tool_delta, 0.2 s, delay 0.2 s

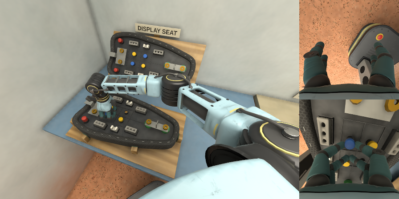R -209 550 357, 0 100 0, 17 0 99, 18, tips 19 -15 131, 19 19 131, -19 6 128, -19 -7 128. L -284 966 -220, 0 100 0, 54 0 84, 112, tips 19 66 131, 19 -66 131, -19 -66 131, -19 66 131. Base. Head -29 50. Camera 1451, 0 77 64, 100 0 0

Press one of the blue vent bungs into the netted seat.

R497500501500500500486t500505498i502492498m500502501r500497501 B500500500
